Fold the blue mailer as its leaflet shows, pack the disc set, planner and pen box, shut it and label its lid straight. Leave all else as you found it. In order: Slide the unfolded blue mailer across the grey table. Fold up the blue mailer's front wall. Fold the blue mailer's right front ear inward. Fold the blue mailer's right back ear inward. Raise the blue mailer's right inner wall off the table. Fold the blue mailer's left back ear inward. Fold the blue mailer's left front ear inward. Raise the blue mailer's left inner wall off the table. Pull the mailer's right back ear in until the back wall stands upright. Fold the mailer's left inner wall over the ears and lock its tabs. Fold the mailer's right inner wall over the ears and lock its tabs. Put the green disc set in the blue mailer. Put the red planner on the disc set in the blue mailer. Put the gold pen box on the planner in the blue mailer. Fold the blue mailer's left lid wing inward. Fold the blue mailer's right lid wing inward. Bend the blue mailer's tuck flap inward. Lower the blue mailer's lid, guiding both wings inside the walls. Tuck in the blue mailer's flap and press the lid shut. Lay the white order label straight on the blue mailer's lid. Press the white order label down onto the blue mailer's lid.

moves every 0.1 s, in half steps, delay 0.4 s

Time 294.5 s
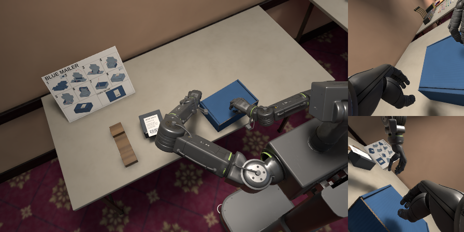C560 R549805429468589533438454563007t513526605i518545606m503546605r490550602l477555591e649770423 L506802440505598520474521406024t513479604i517442605m503442605r489441602l476440592e480719353

Rt500504499i500499500l500495500 L460504440526486500500
Rt501514494i499492497m501497498 L443504423534480501500
Rt503522490i499487495m501494497 L433504412539478501500
Rt503522490i499487494 L427504409540476503500
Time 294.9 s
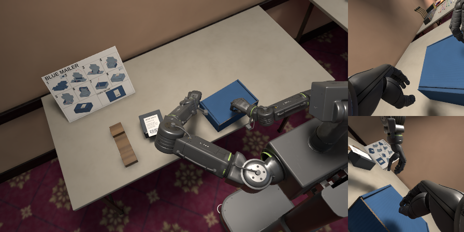C560 R549805429468589533438454563000t513532605i517542605m503542605r490545602l477549592e649770423 L506802439505598522475522406024t513479604i517442605m503442605r489441602l476440592e479720351

Rt502511496i498492497m500497499 L426504411540476503500
Rt500498500i498500500m499500500 L431506415537478504500e538594356
Rt501499499i500498499 L436506419537478504500e555596367
Rt501500499i500498499 L440508425535480504500e581612378
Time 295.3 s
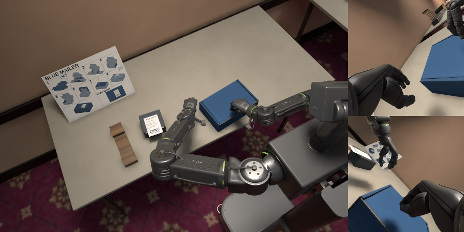C560 R548805428468589533438454563000t512537604i519542605m504541605r490543602l477544592e649770423 L499803430504593537483537409024t513479604i517442605m503442605r489441602l476440592e473737329

Rt501502499 L437512427538478503500
L426520422538476503500
L413532417538472503500e699674441
L406542414536470502500e705658489
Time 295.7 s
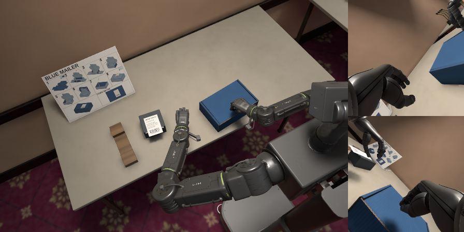C560 R548805428468589533438454563000t512536603i518543606m503541605r490543602l477544592e649770423 L488803418497583555493555417024t513479604i517442605m503442605r489441602l476440592e477753306

L408552423536470502500e688630538
L412560436539472501500e648596576
L418562451539474501500
L424560464539476501500
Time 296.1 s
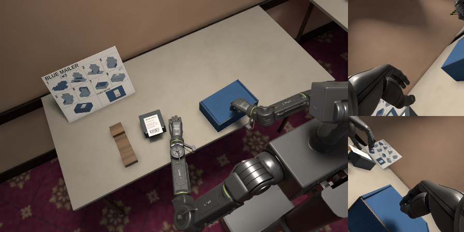C560 R548805428468589533438454563000t512536603i518543605m503541605r490543602l477544592e649770423 L476804407489568573501573432024t513479604i517442605m503442605r489441602l476440592e506782290

L441548476532480500500
L459534485526484500500
L478520491
Ri500497499
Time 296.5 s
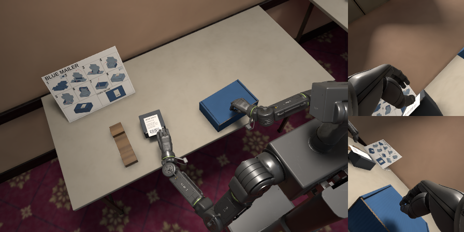C560 R549805429468589533438454563000t512536603i518543605m503541605r490543602l477544592e649770424 L463811398479554581508584446024t513479604i517442605m503442605r489441602l476440592e522793298

hold
hold
hold
L500502506
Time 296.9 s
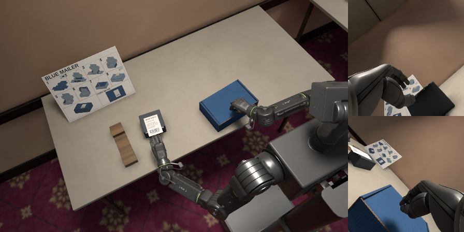C560 R548805429468589533438454563000t512536603i518543605m503541605r490543602l477544592e649770423 L454817395471541586513591461024t513479604i517442605m503442605r489441602l476440592e525796310

L497504514
L492510525
L490514535
L488514540
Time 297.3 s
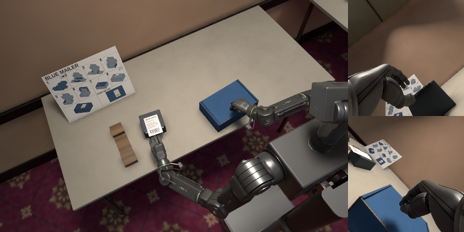C560 R549805429468589533438454563000t512536603i519542605m503541605r490543602l477544592e649770423 L454818395470541586513591462024t513479604i517442605m503442605r489441602l476440592e525796311

L488510540
L489504537
L492500531
L492498525
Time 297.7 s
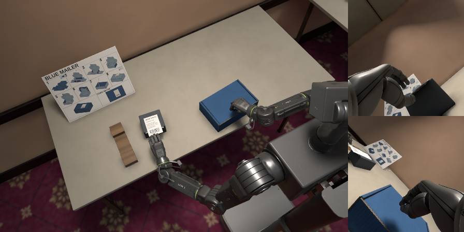C560 R549805429468589533438454563000t512536603i519542605m503541605r490543602l477544592e649770423 L452820399470540586513591462024t513479604i517442605m503442605r489441602l476440592e523796314

L495498517
hold
hold
hold
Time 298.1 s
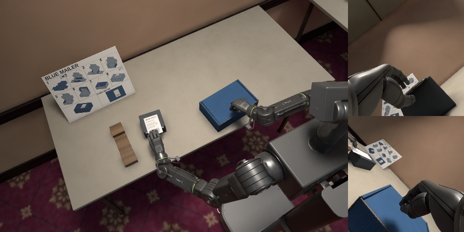C560 R548805429468589533438454563000t512536603i519542605m503541605r490543602l477544592e649770423 L450821405470540587513591462024t513479604i517442605m503442605r489441602l476440592e520794321

hold
Lt500495500i500504500m500504500r500506500l500506500
hold
Lt500495500i500504500m500504500r500506500l501506500
Lt500496500i500504500m500504500r500506500l501506500
Lt500496500i500504500m500504500r500506500l500506500
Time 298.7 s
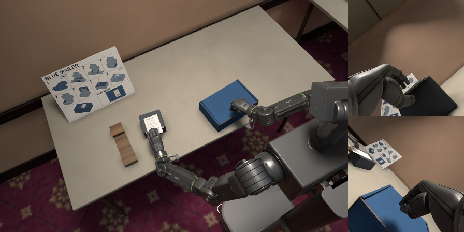C560 R549805429468589533438454563000t512536603i519542605m503541605r490543602l477544592e649770423 L450821407470541586513591462024t513479604i517442605m503442605r489441602l476440592e519794323

Lt500496500i500504500m500504500r500506500l500506500
Lt500495500i500505500m500504500r500506500l500506499
Lt500495500i500505500m500504500r500505500
Lt500495500i500505500m500504500
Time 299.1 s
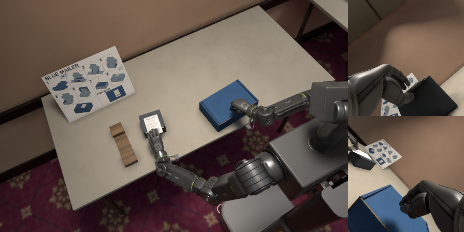C560 R548805429468589533438454563000t512536603i519542605m503541605r490543602l477544592e649770423 L449821407470541586513591462014t513473605i517447605m503447605r489449603l477448592e519794323

Lt500495500i500505500m500504500l500501500
Lt500500499i500505500m500505501
Lt500495498i500502499m501500500r501503499l500502500
Lt501490497i500503498m501500499
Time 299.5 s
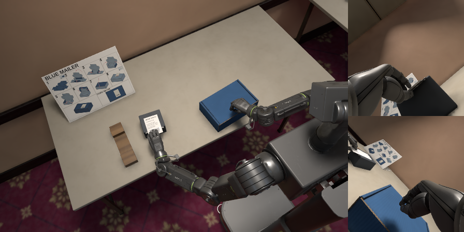C560 R548805429468589533438454563000t512536603i519542605m503541605r490543602l477544592e649770423 L450821407470541586513591462003t513468605i517452605m503452605r489456603l477455591e519794323

Lt501489497i500502498
Lt501491497i500501498m500501499
L503496499i500502498
L504484495
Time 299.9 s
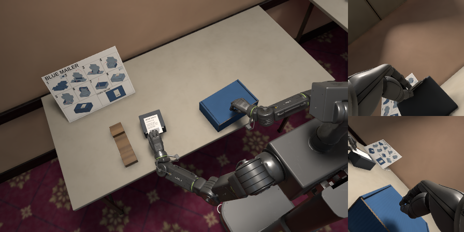C560 R549805429468589533438454563000t512536603i519542605m503541605r490543602l477544592e649770423 L450821407470541586513591462000t513468605i518456606m503456606r489457603l477457591e519794323

L504466491
L505440487
L505410487i499505498m500502499r500503499
L506392492t500495499e506504448
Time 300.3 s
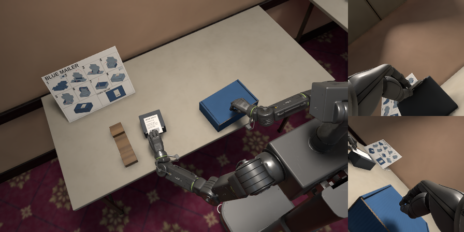C560 R549805429468589533438454563000t512536603i519542605m503541605r490543602l477544592e649770423 L450821407470540586513591462000t513466604i518455606m504454605r489456603l477458591e519794323

L505384493e497498449
L506396496e490494455
L504418495e485492463
L503444497e488492478
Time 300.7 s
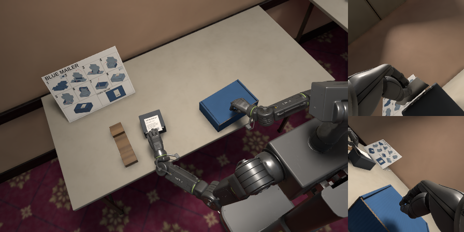C560 R548805429468589533438454563000t512536603i519542605m503541605r490543602l477544592e649770423 L450813406470541586513591461000t513464604i518455605m504454605r490459602l477458591e520795317

Le494496489
hold
hold
hold
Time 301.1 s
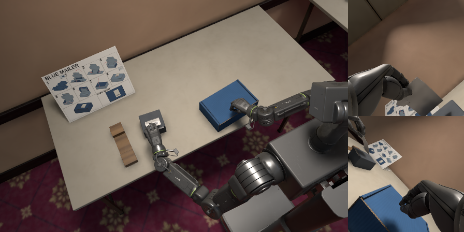C560 R549805429468589533438454563000t512536603i519542605m503541605r490543602l477544592e649770424 L450796405470541586513591461000t513464604i517455605m503455605r489460602l477458591e519794308

hold
B499494504
B497484512
B496471521
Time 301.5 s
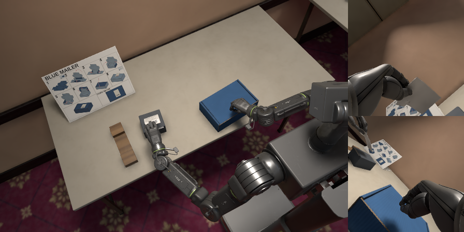C560 R548805429468589533438454563000t512536603i519542605m503541605r490543602l477544592e649770424 L450794405470541586513591461000t513464604i517455605m503455605r489460602l477458591e518793307

B494460528
B493450534
B492443540
B492438544
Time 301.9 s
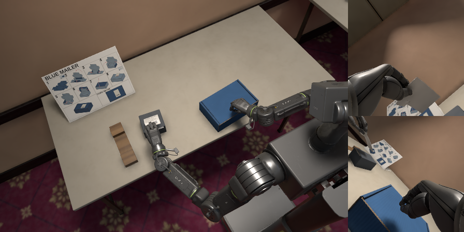C560 R549805428468589533436454562000t512536603i519542605m503541605r490543602l477544592e652770427 L452794402469541586514591462000t513464604i517455605m503455605r489460602l477458591e525794307

B492435546
B492434546
B492436546
B493439543
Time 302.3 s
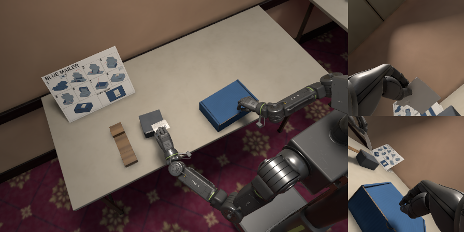C560 R559805430464589529431454556000t512536603i519542605m503541605r490543602l477544592e660770436 L464793395461541583517591463000t513464604i517455605m503455605r489460602l477458591e543794306

B493445539
B494453533
B495464526
B496475518
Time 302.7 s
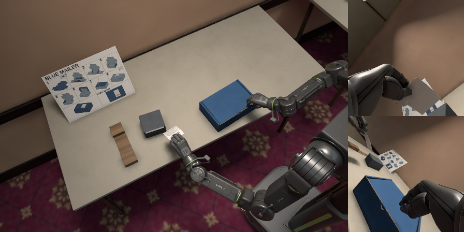C560 R571805433461589524424454546000t512536603i519542605m503541605r490543602l477544592e670770453 L482793386450541576522591466000t513464604i517455605m503455605r489460602l477458591e571794309

Lt502495498m500503498 B497486510
hold
hold
hold
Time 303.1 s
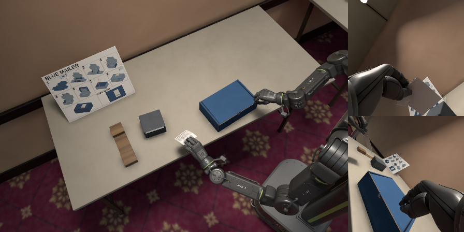C560 R580805437458589520420454538000t512536603i519542605m503541605r490543602l477544592e675770467 L496793381442541571525591468000t513464604i517455605m503455605r489460602l477458591e592794313

hold
hold
hold
hold
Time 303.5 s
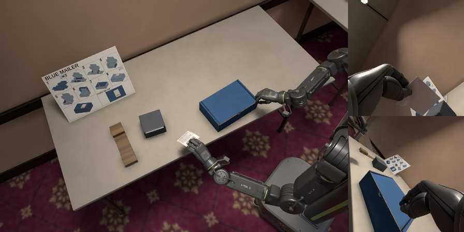C560 R581805438458589519419454537000t512536603i519542605m503541605r490543602l477544592e676770469 L498793380441541570526591469000t513464604i517455605m503455604r489460602l477458591e596793314

hold
R496498509501496498500 L510498508
R489498521500490496500 L521494522
R476498542499482493500 L539492546498502499500
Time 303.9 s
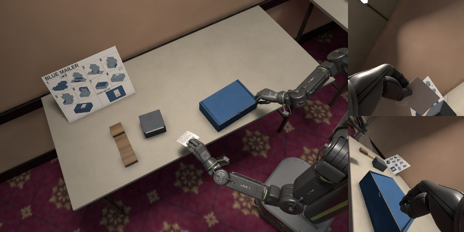C560 R581805438458589519419454537000t512536603i519542605m503541605r490543602l477544592e676770469 L498793380441541570526591469000t513464604i517455605m503455604r489460602l477458591e596794314

R462498560497474490500 L557488567498504499500
R454496576496468488500 L570488583498506499500
R448494585495464485500e481422542 L575486591498506499500
R446494590495462485500e471412540 L578486595497506501500
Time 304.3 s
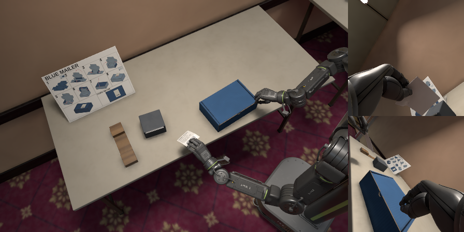C560 R579805439459589518418455534000t512536603i519542605m503541605r490543602l477544592e677768471 L499793382441541570526591469000t513464604i517455605m503455604r489460602l477458591e597794314

R444492589495462485500e458404534 L580486596498506499500
R445492587497462486500e444398527 L581490596498506499500
R447490582496466488500e429388516 L581492596498506499500
R457490569497472490500e430396506 L581498596496506498500t500495498m500501499
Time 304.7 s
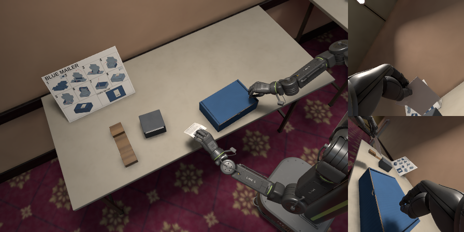C560 R573805449463592511411461522000t512536603i519542605m503541605r490543602l477544592e676760475 L508792393443542571526591467000t513464604i517455605m503455604r489460602l477458591e600795315

R469488554499482493500e438410498 L580502596496506498500
R483490536 L580508594496506498500
R492492518 L580512594497506501500
R500496506500498500500 L580514594497506501500
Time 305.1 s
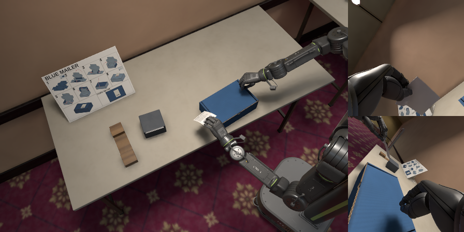C560 R564805462470595502405469503000t512536603i519542605m503541605r490543602l477544592e668745480 L520791408445543571525590465000t513464604i517455605m503455604r489460602l477458591e603797318

L580516596498506499500
L577518592496506498500
L572516588
L560514570498504499500
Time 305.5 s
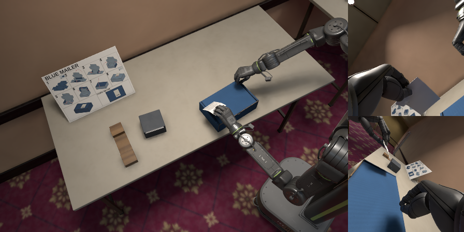C560 R560804469472596499404472496000t512536603i519542605m503541605r490543602l477544592e660734480 L533792423447545572525589463000t513464604i517455605m503455604r489460602l477458591e606798324

L546508551498504499500
R502498496 L527504529
hold
hold
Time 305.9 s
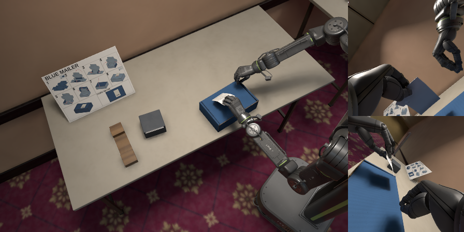C560 R560804469472596499404472495000t512536603i519542605m503541605r490543602l477544592e660733480 L545795439449546573524589460000t513464604i517455605m503455604r489460602l477458591e614799336

hold
hold
hold
hold
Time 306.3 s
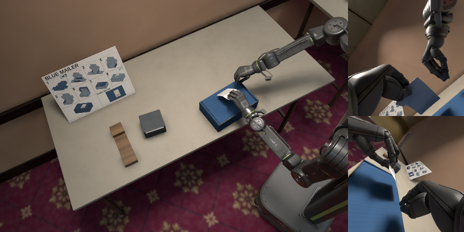C560 R560804469472596499404472495000t512536603i519542605m503541605r490543602l477544592e660733480 L550796445450547573524588459000t513464604i517455605m503455604r489460602l477458591e618799341

hold
R500498496
hold
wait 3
L499504497
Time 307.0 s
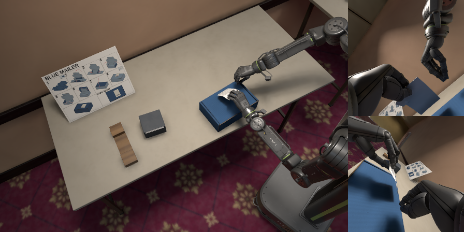C560 R560804469472596499404472495000t512536603i519542605m503541605r490543602l477544592e660733480 L550796445451547573524588459000t513464604i517455605m503455604r489460602l477458591e617799341

L500512496501502498500
L500524496503504499500e509498510
L500532496503506497500e507498509
L500536494500504496500
L504534491495502496500
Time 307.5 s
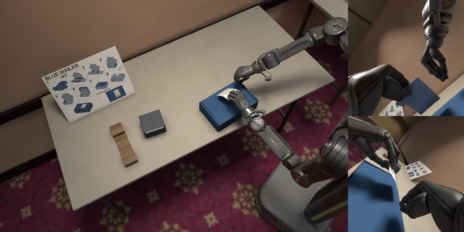C560 R560804469472596499404472495000t512536603i519542605m503541605r490543602l477544592e660733480 L550797445451547573524588459000t513464604i517455605m503455604r489460602l477458591e618799342

L507530488492500494500
L509528484490500494500
L509526484490500494500
L509526484488500493500
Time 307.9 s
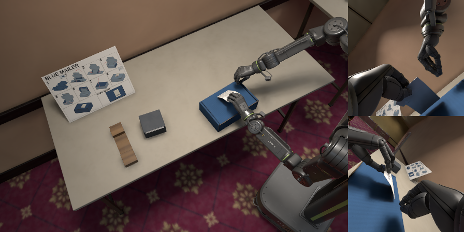C560 R560804469472596499404472495000t512536603i519542605m503541605r490543602l477544592e660733480 L550802445454548574525588459000t513464604i517455605m503455604r489460602l477458591e619799342

L510526487489502491500
L507528488487500490500
L506530490487500490500
L506528492486500492500
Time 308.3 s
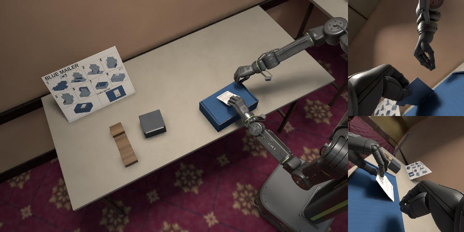C560 R560804469472596499404472495000t512536603i519542605m503541605r490543602l477544592e660733480 L551806443455553572527585455000t513464604i517455605m503455604r489460602l477458591e618799339

L505522493490500494500
L503516493492500494500
L502510494
hold
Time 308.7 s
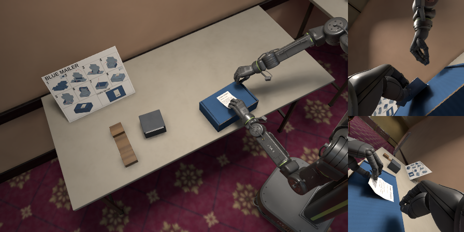C560 R560804469472596499404472495000t512536603i519542605m503541605r490543602l477544592e660733480 L553811441458560568531580449000t513464604i517455605m503455604r489460602l477458591e613799334

Lt501496499m500502500r501502499
hold
hold
R492504492
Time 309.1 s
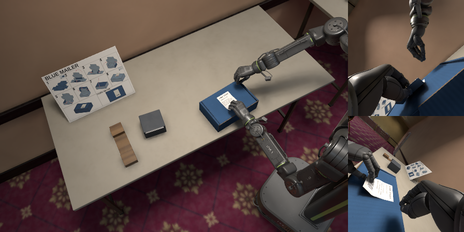C560 R560804469472596499404472495000t512536603i519542605m503541605r490543602l477544592e660733480 L553814440460564565534577445000t513465604i517455605m503455604r489459602l477458591e609799331

R483510484
R462520471
R443528459
R429534451500502500500
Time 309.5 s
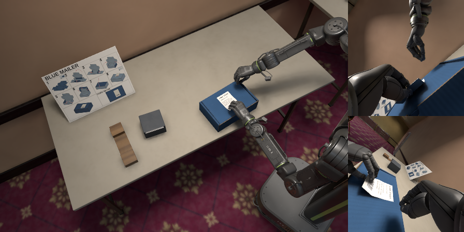C560 R560804469472596499404472495000t512536603i519542605m503541605r490543602l477544592e660733480 L553814440460565565534576445000t513465604i517455605m503455605r490459602l477458591e608799331

R425538445
R434540451
R451540462
R471538477
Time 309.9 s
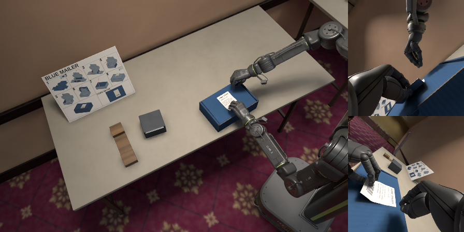C560 R554807465472596499404472495000t512536603i519542605m503541605r490543602l477544592e655736477 L553814440460565565534576445000t513465604i517455605m503455605r490459602l477458591e608799331

R487534488
R497526497
R501518498
Rt502513495i499491497m501496498
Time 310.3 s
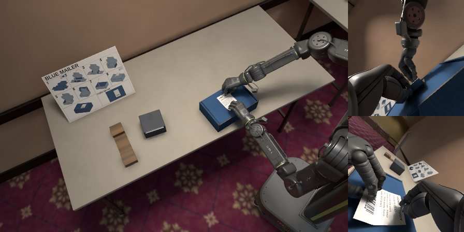C560 R544814458473596499404473496000t512536603i519542605m503541605r490543602l477544592e644741468 L553814440460565565534576445000t513465604i517455605m503455605r490459602l477458591e608799331

R501516498t504525487i498484493m501492496 L500500500
Rt505530482i497481490m501490495
Rt506528483i497481490
Rm501491496
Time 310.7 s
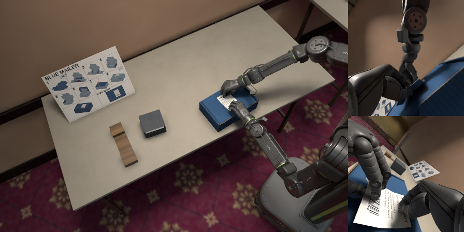C560 R542817457472596499404472496000t512537603i519543605m503542605r490543602l477544592e641744465 L553814440460564565534577445000t513466604i517455605m503455605r490460602l477458591e608798331

hold
Lt500495498i500502499
R504512500 Lt500498500i500501500m500501500r500501500
Lt500501500i500499500m500499500r500499500
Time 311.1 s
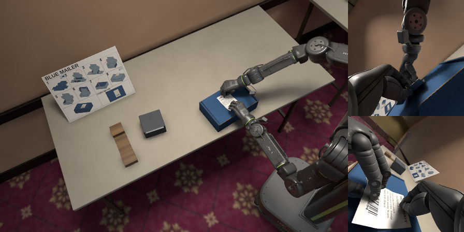C560 R542817458472596499404472496000t512541602i518539605m505541604r490543602l477544592e641745465 L553814440460564565534576445000t513466604i517456605m503455605r490460602l477458591e608798331

Rt505519489i498487493m501493498 Lt500502500i500499500m500498500r500498500l500498500
Rt503511494i500492497m501496500 Lt500502500i500498500m500497500r500497500l500497500
Rt501502498i500497499m500498501 Lt500503500i500497500m500497500r500497500l500496500
Rt500494501i500502501m500501502 Lt500507500i500494500m500494500r500493500l500493500
